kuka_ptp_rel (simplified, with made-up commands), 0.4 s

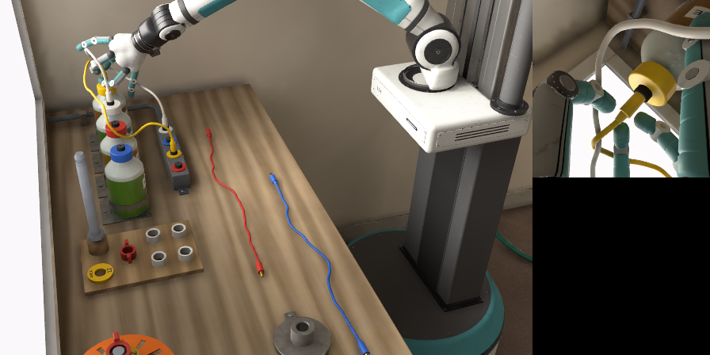R joints 17 46 73 -42 12 -45, 864 -279 208, 70 -36 -61, 43 90 -4, 25, tips 0 -23 133, 99 -32 141, 13 19 140, -10 13 134, -77 -25 150. Torso joints 640. Base. Camera 910 1335 998, -24 -77 -59, -95 30 0

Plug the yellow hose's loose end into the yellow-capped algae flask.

GRIP(53.8)
SET_thumb({thumb_x 0.0, thumb_y -4.2, thumb_z 2.0})
SET_index({index_x 2.6, index_y -1.2, index_z -1.9})
SET_middle({middle_x 7.7, middle_y 11.1, middle_z 5.0})
SET_ring({ring_x -6.4, ring_y 9.9, ring_z 5.8})
SET_little({little_x 11.3, little_y 4.1, little_z 1.5})
